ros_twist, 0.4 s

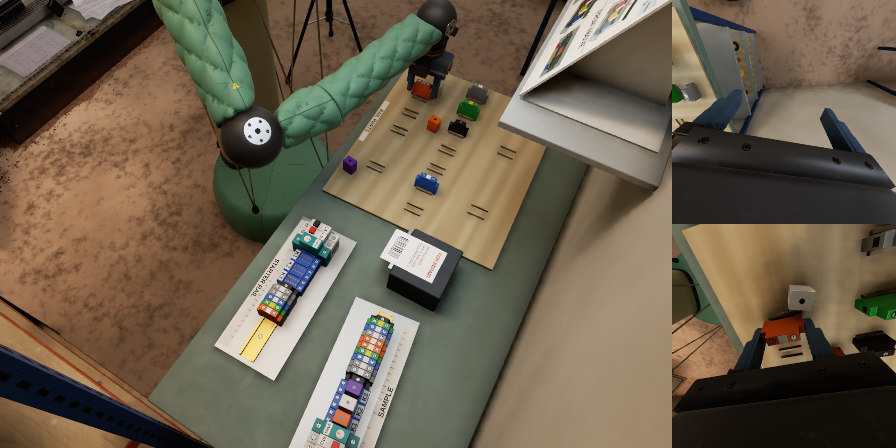R 535 161 44, 0 0 -100, 95 32 0, 53. L 498 548 253, 0 0 -100, 0 100 0, 110. Base. Camera 1075 -625 953, -37 34 -86, 67 74 0

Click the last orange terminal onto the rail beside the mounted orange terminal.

right_twist: {linear: {x: 0.047, y: -0.147, z: 0.069}, angular: {x: 0.00, y: 0.00, z: 0.00}}
right_gripper: {position: 0.045}
left_twist: {linear: {x: 0.000, y: 0.000, z: 0.000}, angular: {x: 0.00, y: 0.00, z: 0.00}}
left_gripper: {position: 0.110}
cmd_vel: {linear: {x: 0.000, y: 0.000}, angular: {z: -0.002}}
